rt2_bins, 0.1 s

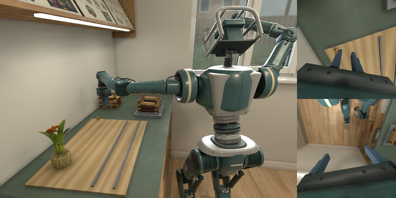R 302 -183 458, 0 0 -100, 0 100 0, 110. L 357 680 124, 0 0 -100, -72 -70 1, 28. Base. Camera -757 493 550, 94 -10 -34, -12 -99 -2

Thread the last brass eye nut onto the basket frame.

0 128 128 128 128 128 128 0 128 141 121 126 129 145 190 128 128 128
